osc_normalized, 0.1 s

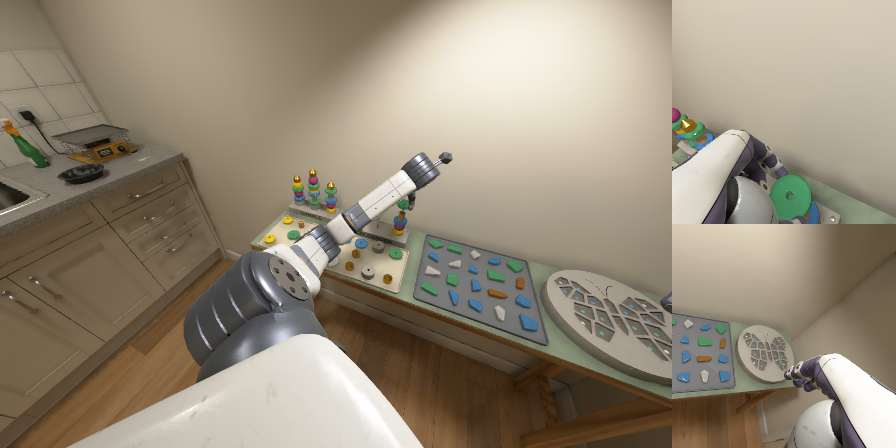R 477 31 424, 0 0 -100, 100 0 0, 96, tips 15 -12 123, 21 106 124, 4 106 125, -13 107 122, -28 104 102. L 589 535 175, 33 -1 -94, -2 -100 0, 27, tips 15 -17 124, 15 -73 125, 7 -44 67, -10 -42 60, -22 -41 54. Base. Head 63 40. Camera 89 76 609, 35 68 -64, 89 -46 0

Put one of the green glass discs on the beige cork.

[0.000, 0.000, 0.000, 0.000, 0.000, 0.000, -1.00, 0.000, 0.000, 0.000, 0.000, 0.000, 0.000, 0.000, 0.000, 0.000, 0.000, 0.000, 0.000, 0.000, 0.000, 0.000, 0.000, -0.001, -0.029, 0.000, 0.000, 0.000, 0.75, 0.001, -0.008, 0.000, 0.000, 0.006, 0.000, 0.000, -0.003, -0.010, 0.001, -0.002, -0.007, -0.004, -0.003, -0.006, 0.000, 0.000, 0.000, 0.000, 0.000]
